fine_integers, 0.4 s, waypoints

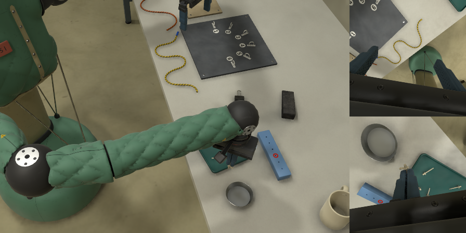R 895 163 85, 0 1 -100, -96 -29 0, 1. L 559 419 274, 0 0 -100, 0 -100 0, 110. Camera 1141 -406 1081, -38 47 -80, 78 63 0
89457,16277,8537,-25218,18684,78,135,55854,41949,27438,31403,-6,-22,11000

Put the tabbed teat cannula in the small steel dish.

95603,12624,6047,-25235,18722,-35,2,55805,41928,27456,31410,-6,-9,11000
